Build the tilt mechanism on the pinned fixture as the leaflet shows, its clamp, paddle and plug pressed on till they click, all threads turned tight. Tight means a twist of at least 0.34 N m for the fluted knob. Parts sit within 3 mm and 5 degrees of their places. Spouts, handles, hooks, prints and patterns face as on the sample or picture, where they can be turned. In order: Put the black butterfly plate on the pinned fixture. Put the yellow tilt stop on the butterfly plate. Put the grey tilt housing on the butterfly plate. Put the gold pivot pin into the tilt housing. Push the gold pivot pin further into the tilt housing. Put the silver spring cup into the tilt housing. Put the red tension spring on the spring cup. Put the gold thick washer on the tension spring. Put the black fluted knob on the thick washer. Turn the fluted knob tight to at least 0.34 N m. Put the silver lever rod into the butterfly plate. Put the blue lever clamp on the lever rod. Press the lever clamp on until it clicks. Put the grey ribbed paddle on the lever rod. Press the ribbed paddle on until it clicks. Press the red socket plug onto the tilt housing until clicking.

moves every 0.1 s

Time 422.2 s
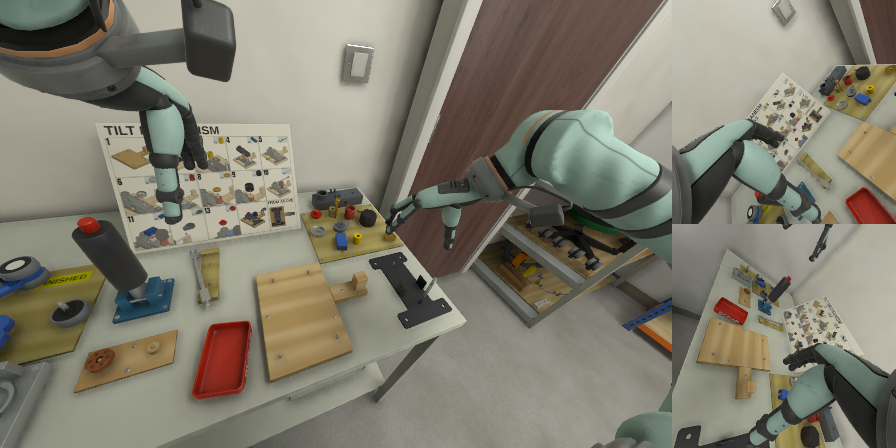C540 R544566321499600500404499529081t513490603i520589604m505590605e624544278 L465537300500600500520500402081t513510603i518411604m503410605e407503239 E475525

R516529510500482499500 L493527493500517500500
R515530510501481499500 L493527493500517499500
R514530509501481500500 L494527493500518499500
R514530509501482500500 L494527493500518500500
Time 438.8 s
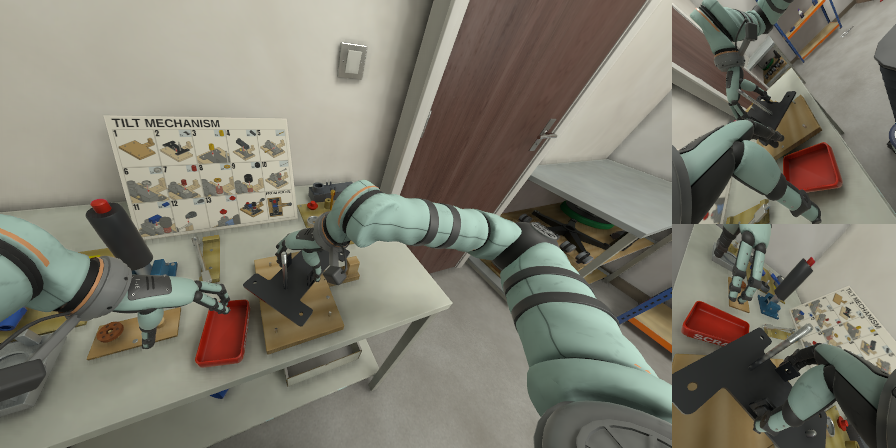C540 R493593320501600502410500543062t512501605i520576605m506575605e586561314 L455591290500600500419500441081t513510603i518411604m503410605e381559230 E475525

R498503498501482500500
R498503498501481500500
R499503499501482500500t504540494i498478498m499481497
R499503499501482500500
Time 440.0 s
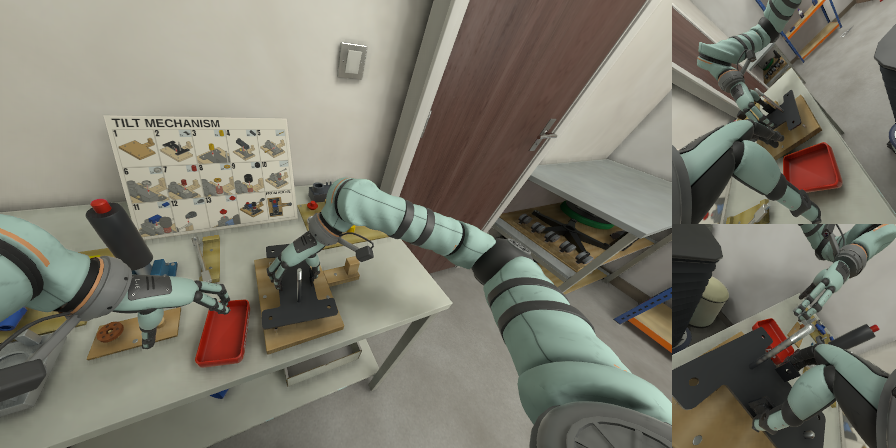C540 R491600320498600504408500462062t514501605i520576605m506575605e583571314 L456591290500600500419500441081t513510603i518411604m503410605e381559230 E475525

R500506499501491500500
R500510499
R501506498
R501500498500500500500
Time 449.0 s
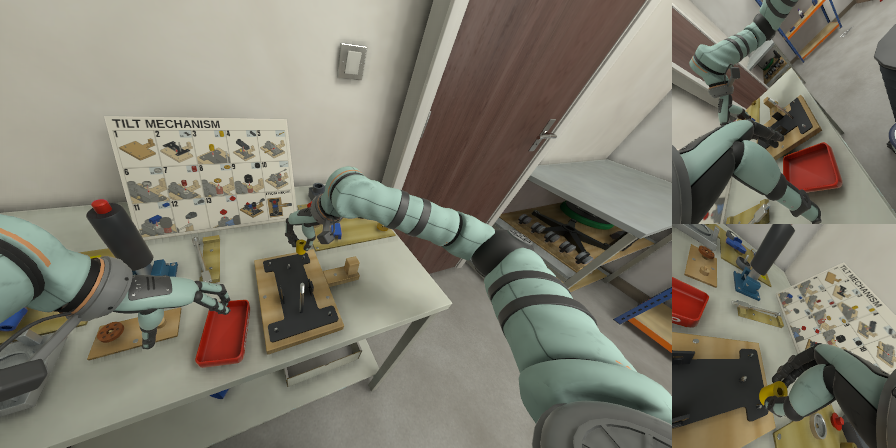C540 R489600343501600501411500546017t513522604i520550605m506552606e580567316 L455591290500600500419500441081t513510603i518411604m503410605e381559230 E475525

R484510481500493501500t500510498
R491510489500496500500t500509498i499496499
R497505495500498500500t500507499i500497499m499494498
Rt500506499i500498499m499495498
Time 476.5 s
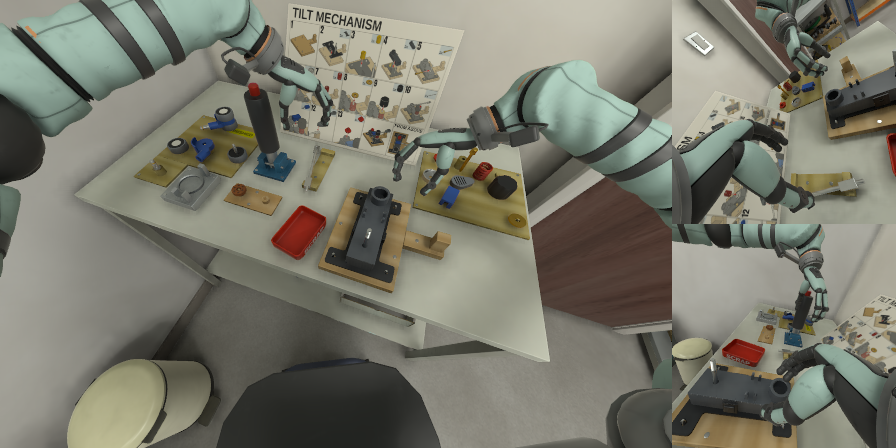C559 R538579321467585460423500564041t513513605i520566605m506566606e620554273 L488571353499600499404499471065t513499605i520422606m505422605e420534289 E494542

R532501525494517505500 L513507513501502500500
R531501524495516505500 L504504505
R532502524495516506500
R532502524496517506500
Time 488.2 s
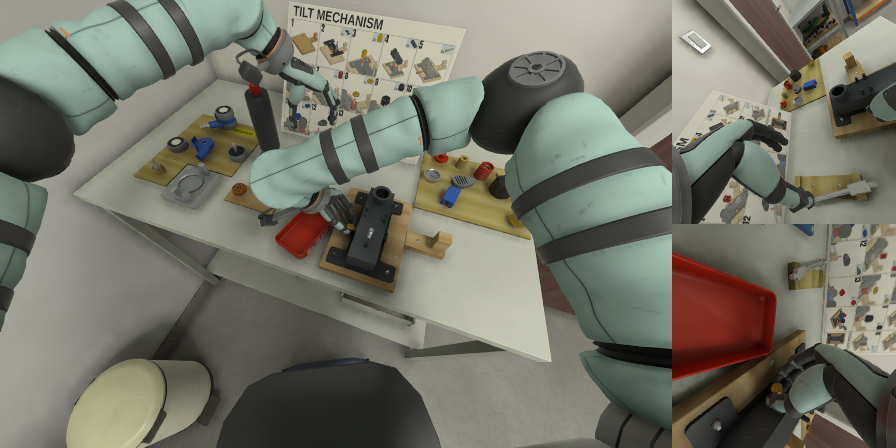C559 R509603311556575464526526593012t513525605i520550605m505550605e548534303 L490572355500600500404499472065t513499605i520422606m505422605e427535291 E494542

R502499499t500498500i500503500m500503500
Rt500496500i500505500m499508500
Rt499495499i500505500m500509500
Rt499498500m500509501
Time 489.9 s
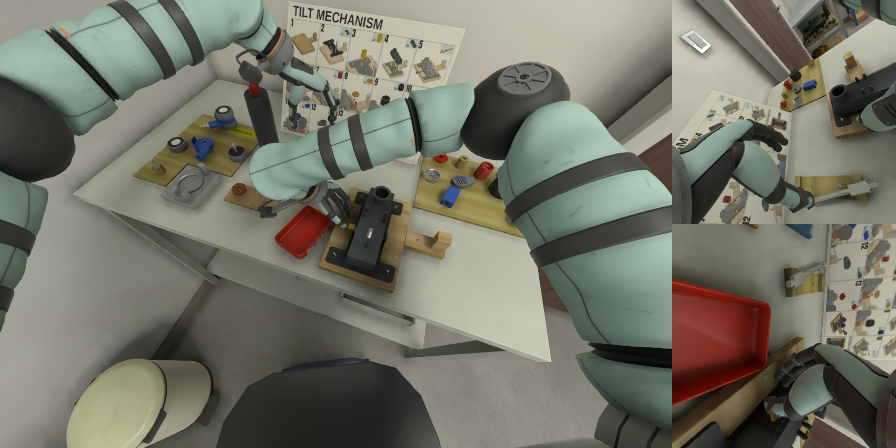C559 R508604316556575464526526593022t514522605i520556605m505557605e547536304 L490573355499600500404499472065t513499605i520422606m505422605e426535291 E494542

hold
hold
R497496501
R492491502t497500499
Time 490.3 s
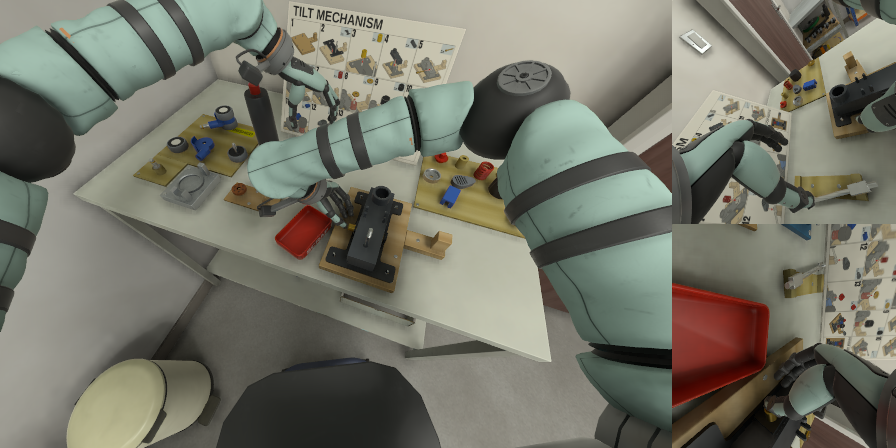C559 R507603316556575464526526593022t513522605i520556605m505557605e546535304 L490573355499600500404499472065t513499605i520422606m505422605e426535291 E494542

R495478500t499500500e498490498
R502465498e504475496
R505460497e505466493
R505461497
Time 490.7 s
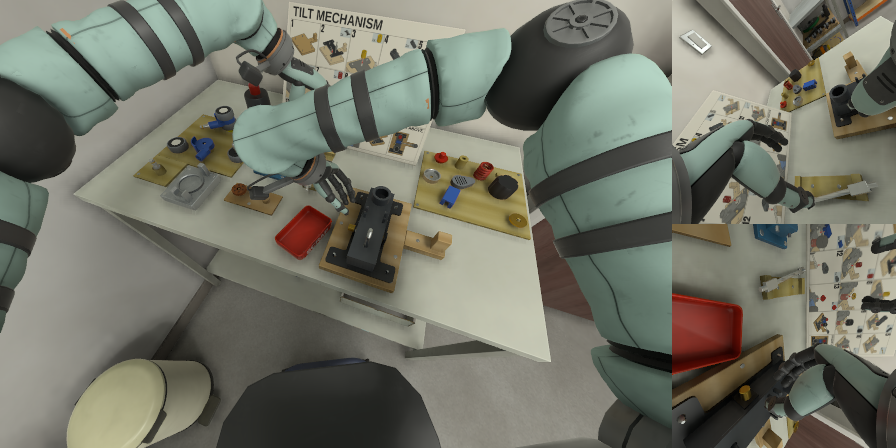C559 R508589316556575464526526593022t512522605i520556605m505557605e547525302 L490573355499600500404499472065t513499605i520422606m505422605e426535291 E494542

R505469498500500500500
R504479498
R502489499
hold
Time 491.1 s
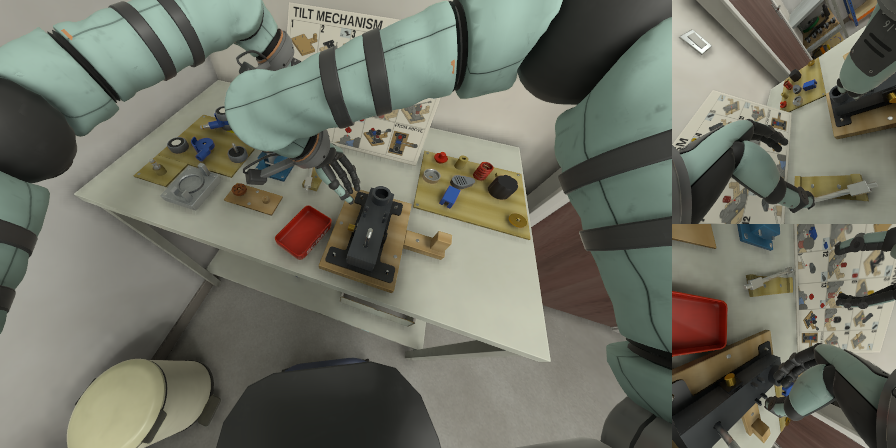C559 R509582316555575464526526593022t512522605i520556605m505557605e548517299 L490573355499600500404499472065t513499605i520422606m505422605e426535291 E494542

hold
L500498498
B500499499
B499492493
B497478482
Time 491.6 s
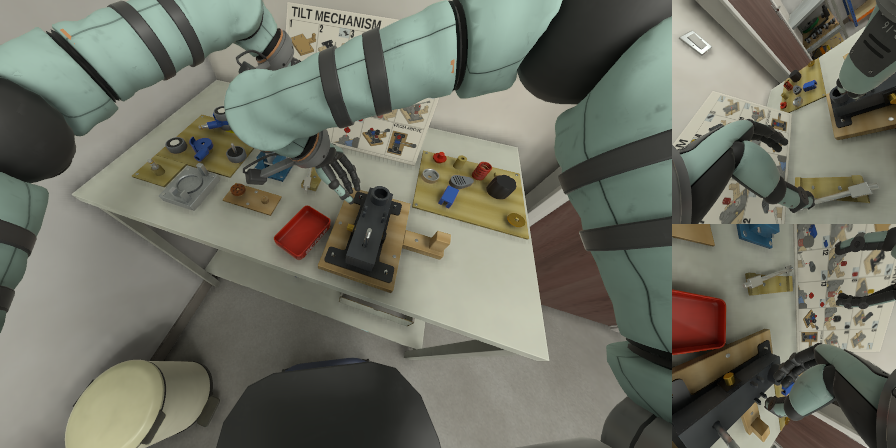C559 R509582316556575464526526593022t512522605i520556605m505557605e550517299 L490573355500600500404500472065t513499605i520422606m505422605e428535291 E494542

B495463471
R509499499 B494452463
B493447457
B493446456
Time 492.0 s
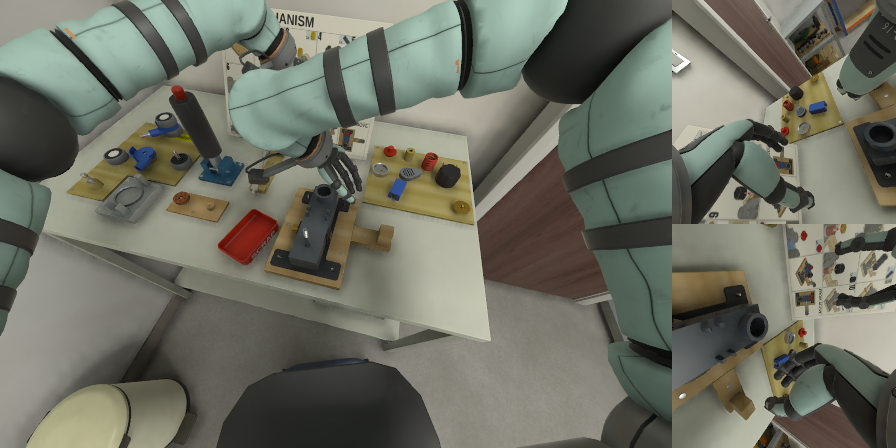C559 R509582316555575464526526593022t512522605i520556605m505557605e549517299 L491573355499600500404499472065t513499605i520422606m505422605e427535291 E494542

B493451460
L495498497501500499500 B494460468
B496473478
B499488490
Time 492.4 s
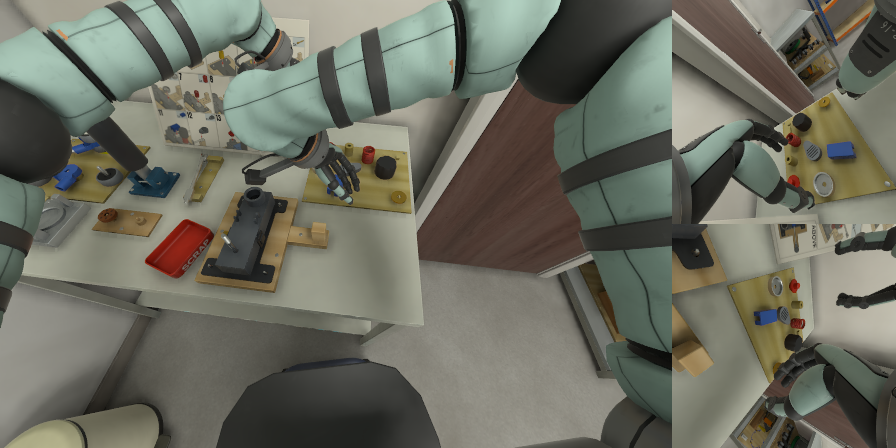C559 R508582316555575464526526593022t512522605i520556605m505557605e546517299 L489573355499600500404499472065t513499605i520422606m505422605e423535291 E494542

hold
hold
hold
hold
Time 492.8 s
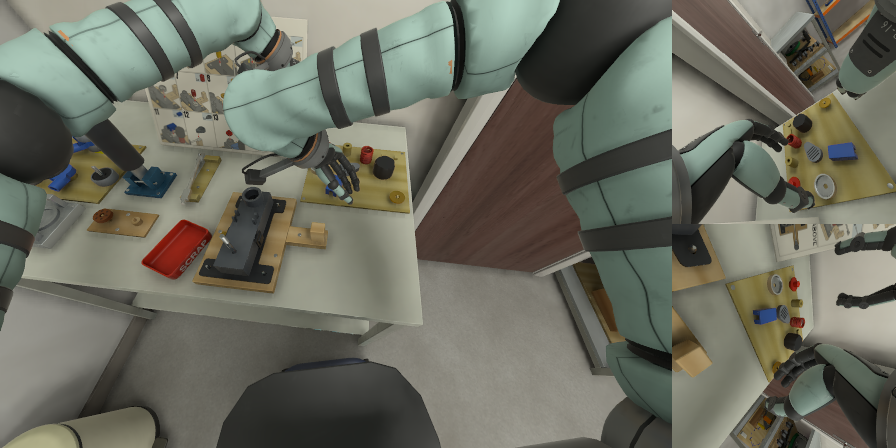C559 R509582316556575464526526593022t512522605i520556605m505557605e549517299 L490573355500600500404500472065t513499605i520422606m505422605e427535291 E494542

hold
hold
hold
L499499499
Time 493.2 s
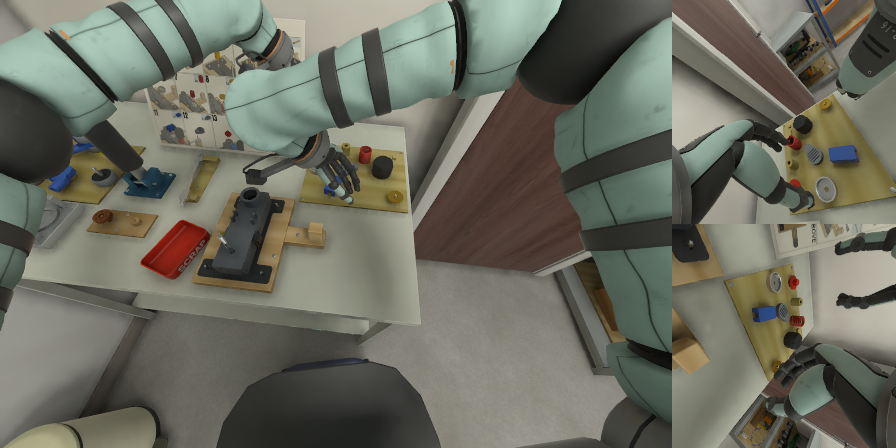C559 R509582316556575464526526593022t512522605i520556605m505557605e548517299 L490573355500600500404500472065t513499605i520422606m505422605e426535291 E494542

hold
R501498499t501498500i500503500m500502500 L500498498
R499495504502498502500t501492500i500508500m500507500 L495494495
R496492510503495505500t500487500i500513500m500513500 L489491491500499500500
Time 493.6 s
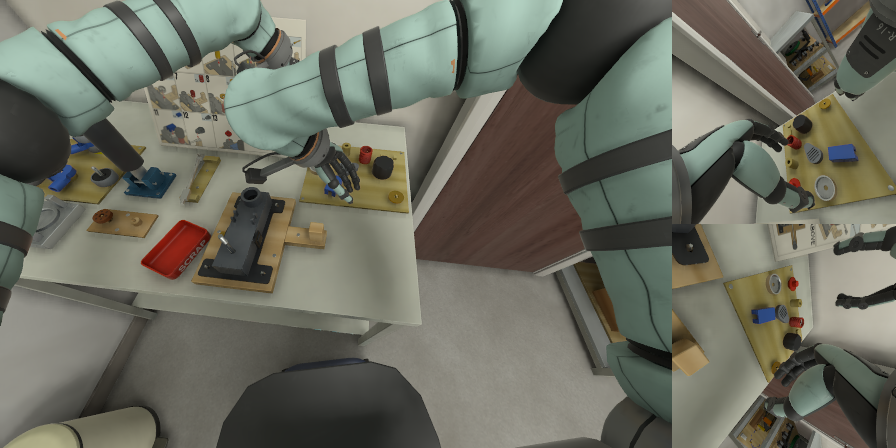C559 R508582317555576465524525594027t513519605i520559605m505560605e549517299 L489572354500600500404500472065t513499605i520422606m505422605e424535290 E494542

R492495519505492508500t500483500i500516500m500516500 L478491484500498500500
R489501526506490510500t500483500i499517500m500517500 L467494478500497500500
R488507529506489512500m500511500e514538512 L460497475500497500500
R488510530506489513500e515543511 L458500473499497500500
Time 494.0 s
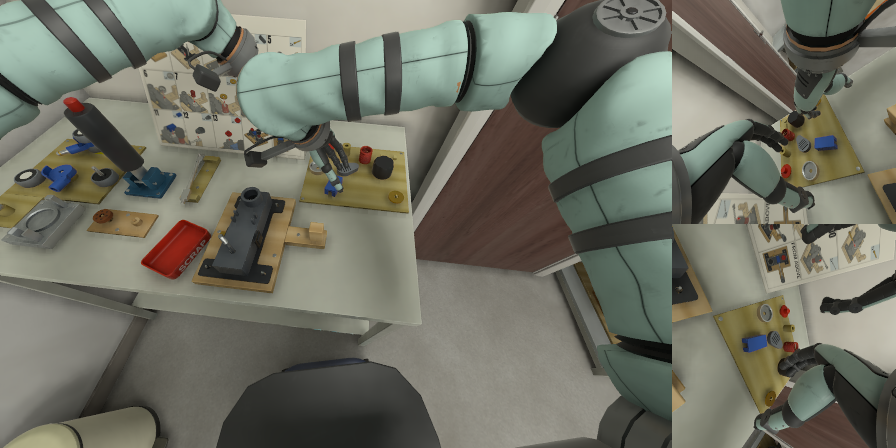C559 R503582329547586479507520598066t513501605i520579605m505579606e554527303 L476570346500600501405500468065t513499605i520422606m505422605e408533284 E494542

R489512530506489513500e513544508 L458501473499497500500
R490513530506489513500 L458502472499497500500
R490514529505489513500 L458503472499497500500
R490515529504489513500 L458505473499497500500
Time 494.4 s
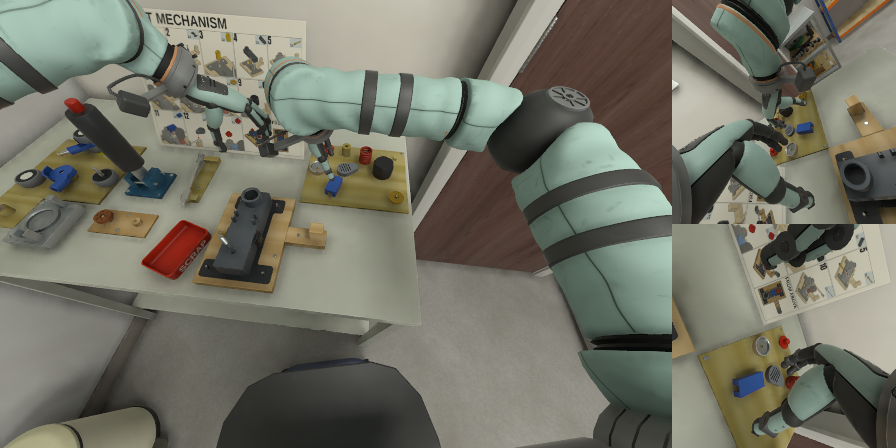C559 R498589343532594492488513598070t513498605i520581605m505580605e560544305 L457572335500600501407500464065t513499605i520422606m505422605e390533270 E494542

R490517529504488514500 L458506473499496500500e471499466
R490518528503488514500 L458506473499496501500e474498464
R491519527502489514500 L458506473499497501500e477500463
R492521524502489514500 L458507473499497500500e479498464
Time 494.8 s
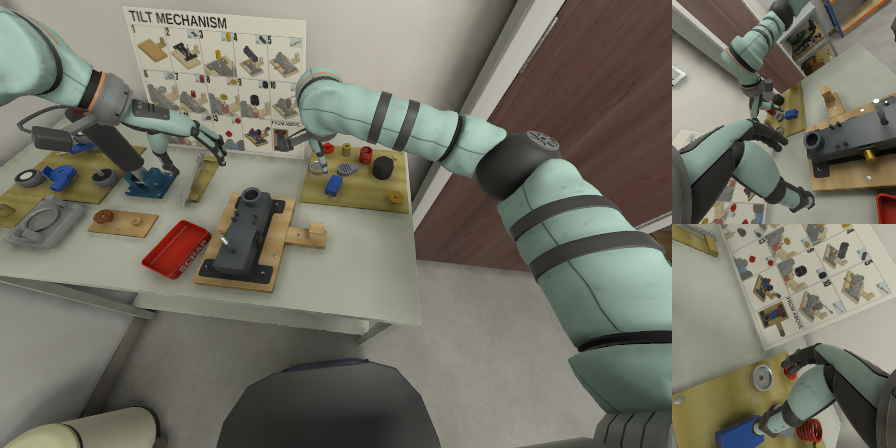C559 R493597356513599498470506595070t513498605i520581605m505580605e563556305 L438575323500600501409500458065t513499605i520422606m505422605e377532253 E494542

R495520518502491512500 L458509473499497500500
R497516511501493509500 L459510473500497500500
R499509505 L461512475500497500500
L465513477499497501500
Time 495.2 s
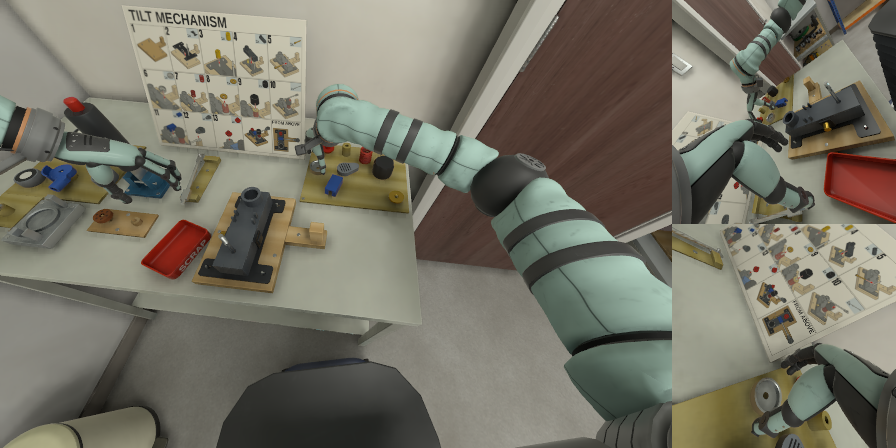C559 R490605362501600500460500592070t513498605i520581605m505580605e565563303 L420580312500600501411501454065t513499605i520422606m505422605e370530235 E494542

R501499499 L475512483499498501500
L485511489
R501499499 L493506495500499500500
hold
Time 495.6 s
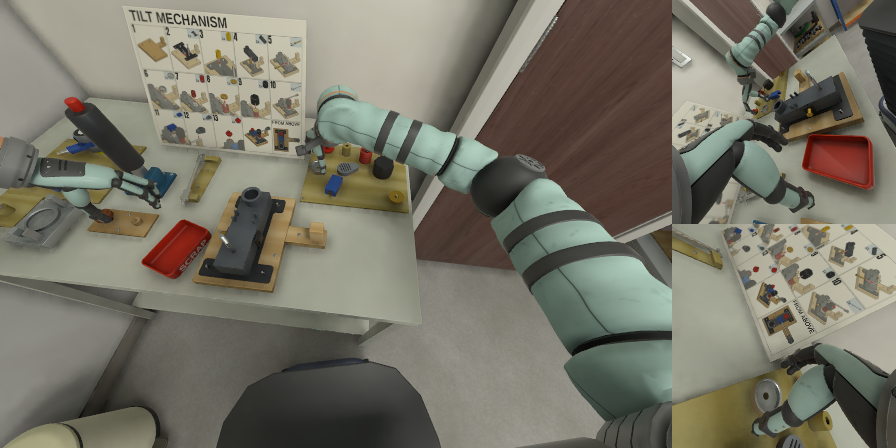C559 R490605362501600500460500592070t513498605i520581605m505580605e565563304 L412585307500600500412500452065t513499605i520422606m505422605e369529228 E494542

L501499499
hold
L501498499
hold
L502498500
L503498500
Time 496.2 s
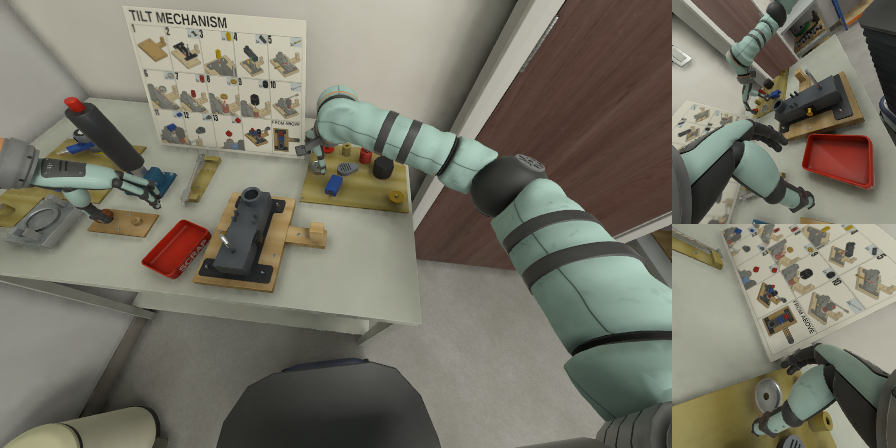C559 R490605362501600500460500592070t513498605i520581605m505580605e565563303 L412585307500600500413500452065t513499605i520422606m505422605e369529228 E494542

hold
L502498499
hold
hold
R502502499500499501500t500503500i500495500m500496500
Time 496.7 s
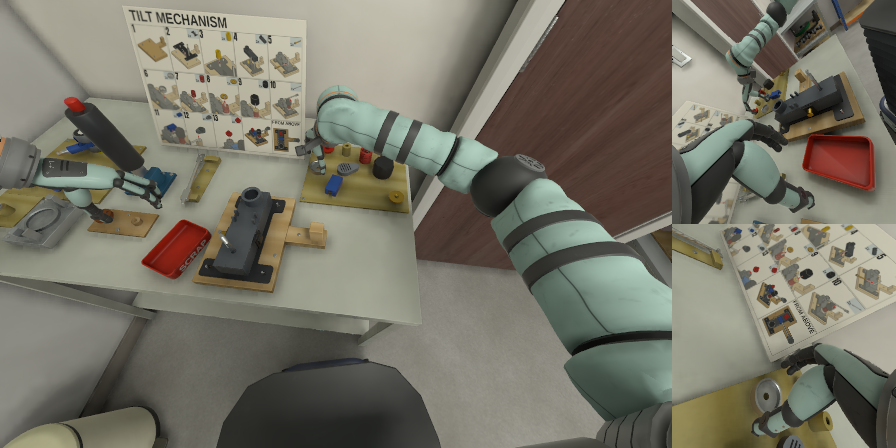C559 R490605362500600500460500591069t513498605i520580605m505580605e565563303 L412585307500600500413500452065t513499605i520422606m505422605e369529229 E494542

R502506498t500508500i500490500m500491500
R502508498500500500500t500511500i500487500m500488500
R502508499t500510500i500487500m500488500
R501505499t500510500i500495500m500495500
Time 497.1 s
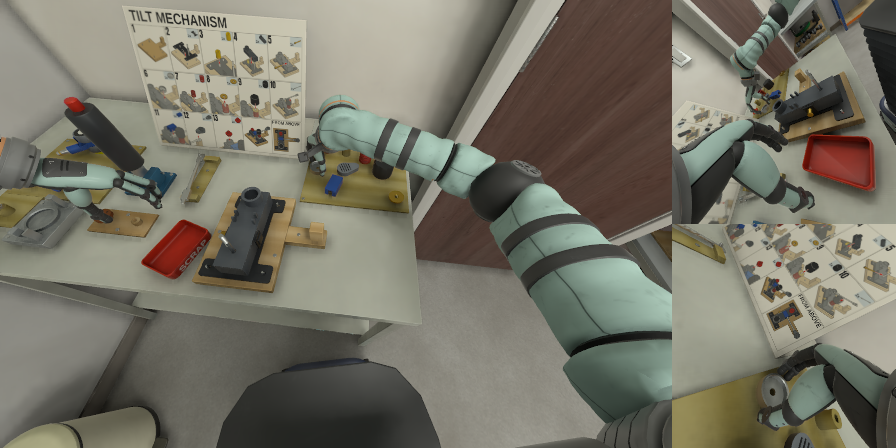C559 R491609362500600500459500591044t513509605i520566605m505567606e565565303 L412585307500600500413500452065t513499605i520422606m505422605e369529229 E494542

R501503498t500508500i500495500m500495500
Rt500503500m500496500
R501499499i500498500m500498499
Rt500506499i500495500m500496499
Rt501512498i500493499m500494498
hold
Rt501514498i499491499m500492499
R501498499
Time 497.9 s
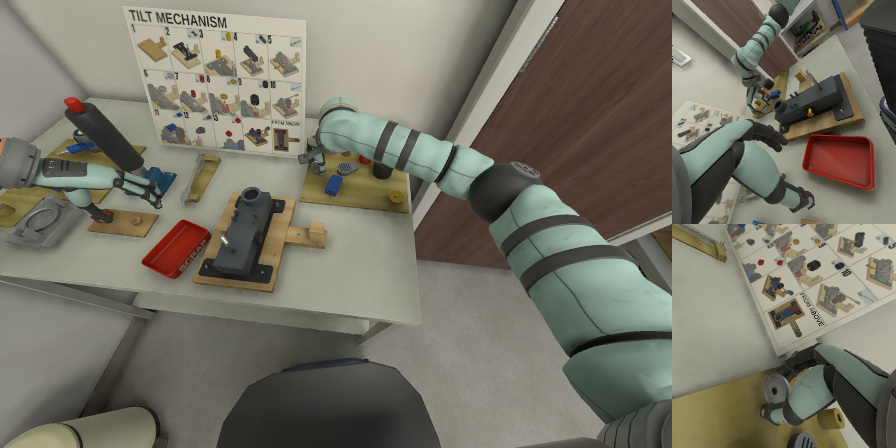C559 R491610362500600500459500591038t513513605i520564605m505564605e565566303 L412585307500600500413500452065t513499605i520422606m505422605e369529229 E494542

R500492498500499500500
R499486496500497500500m500493498
R495480488500493500500
R491477478500489500500t501512498i499493499m500494498
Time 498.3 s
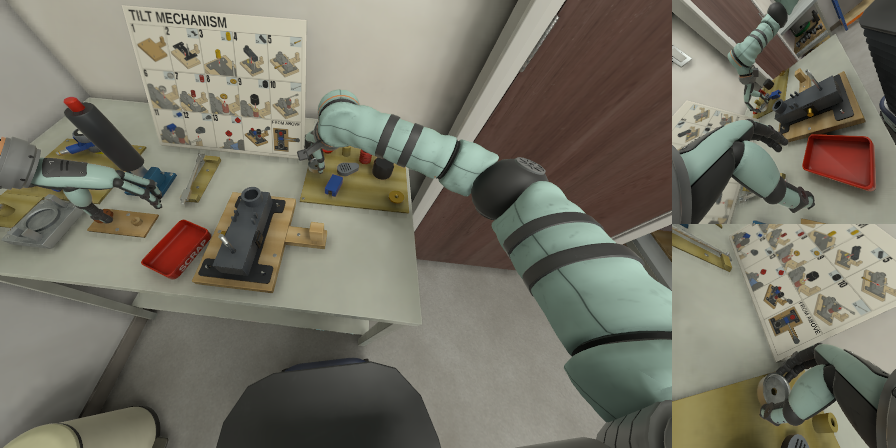C559 R489605360500600500454500589038t513513605i520563606m505563605e566564303 L412585307500600500413500452065t513499605i520422606m505422605e369529228 E494542

R486476470500486500500
R482476464500484501500t501511499m500495499
R481476461500483501500t501512498i500493499
R481478460499483500500t501513498
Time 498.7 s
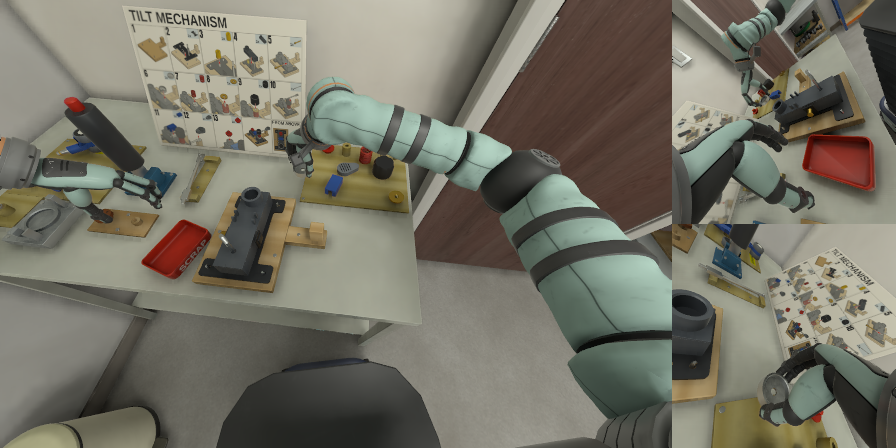C559 R482595345500600501435499576038t513512605i520563606m505563605e568560304 L412585307500600500413500452065t513499605i520422606m505422605e369529229 E494542

R480479460499483500500
R479480460500483500500
R480481459500482500500t501512498
R480482459499482500500
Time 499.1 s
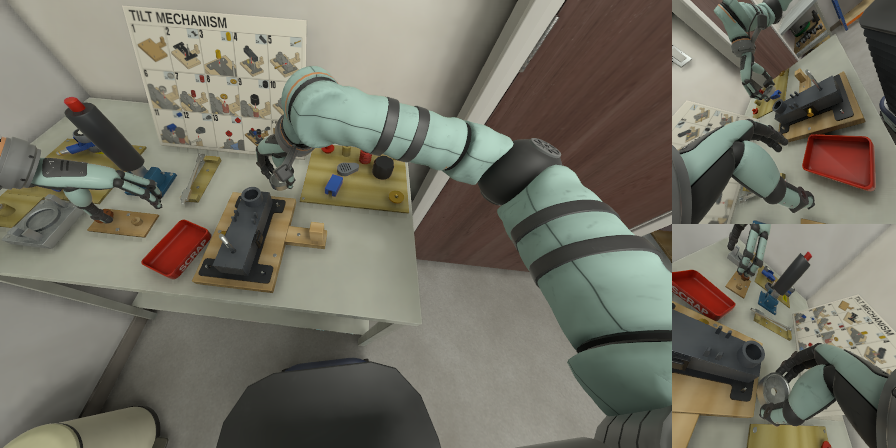C559 R472587327500600501417500556038t513513605i520563606m505563606e564557305 L412585307500600500413500452065t513499605i520422606m505422605e369529229 E494542

R479483459499483500500
R479483458499483501500
R479485458499483501500
R480487459500483500500
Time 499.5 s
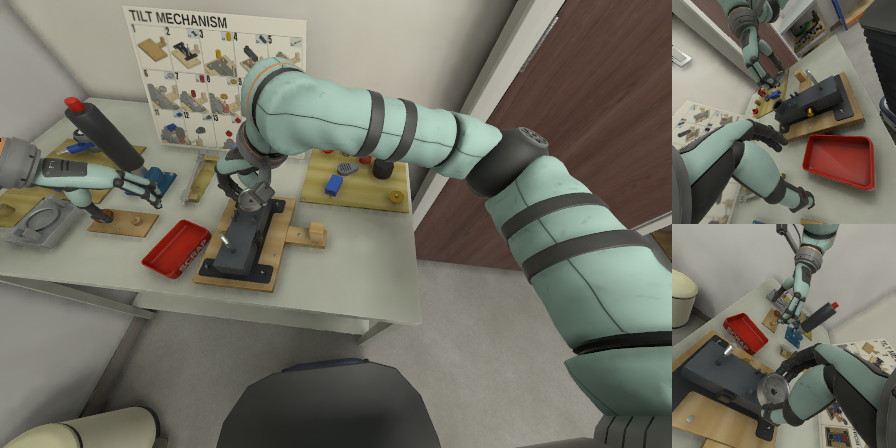C559 R463580309500600500405500532038t513513604i520563606m505563606e557554305 L412585307500600500413500452065t513499605i520422606m505422605e370529229 E494542

R482490463500485500500
R485494468499487501500
R490500477499490501500
R494503486500494500500
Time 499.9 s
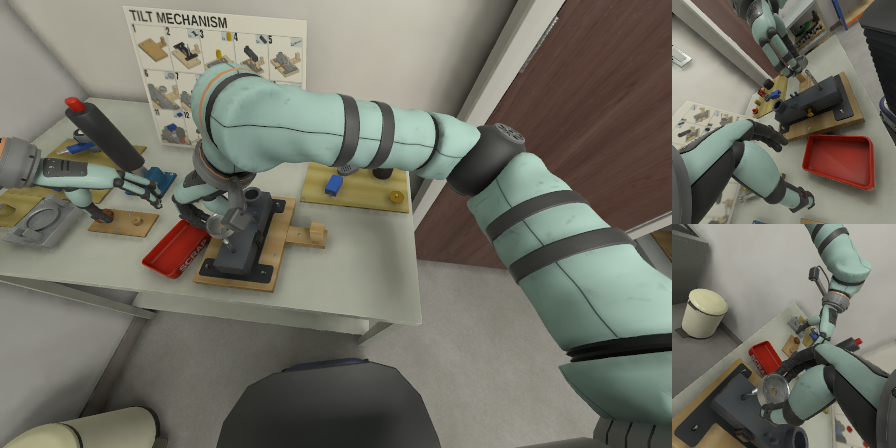C559 R456578296499600500401499512038t513513604i520563606m505563606e550553305 L413585307500600500413500452065t513499605i520422606m505422605e370529229 E494542

R498502493500497500500
hold
hold
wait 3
R501499500
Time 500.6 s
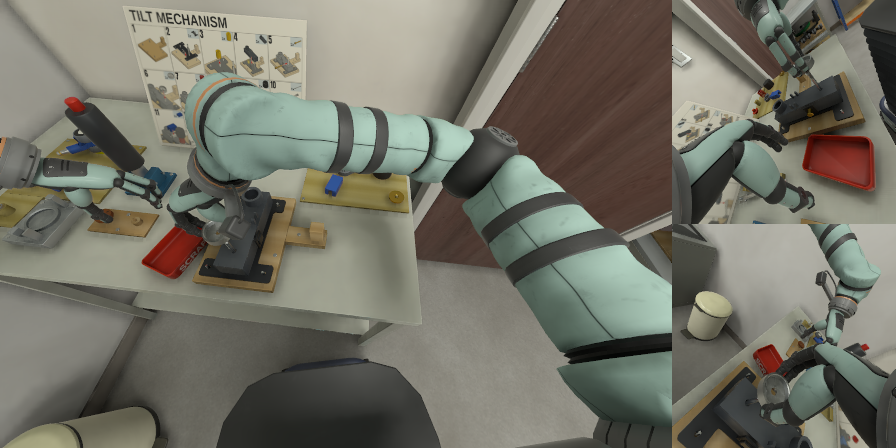C559 R455579294500600499400500510038t513513604i520563606m505563606e548554305 L412585307500600500413500452065t513499605i520422606m505422605e370529229 E494542

hold
hold
R502498499
hold
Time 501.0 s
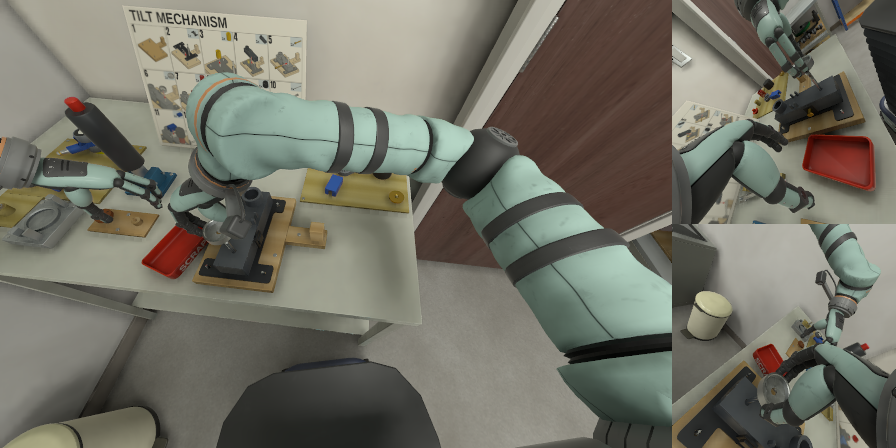C559 R455580294500600499400500510038t513513604i520563606m505563606e549554305 L412585307500600500413500452065t513499605i520422606m505422605e370529229 E494542

R501499499
R501501499
R501504499499500501500
R501506499
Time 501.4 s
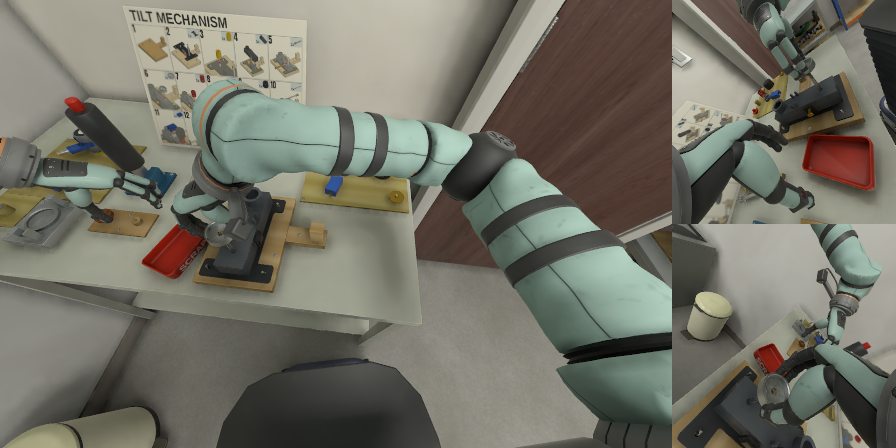C559 R455581294499600498400499510038t513513604i520563606m505563606e549555305 L412585307500600500413500452065t513499605i520422606m505422605e370529229 E494542

R501508499
R501514499
R501521499
R501523499t502513498i498492498m500494498
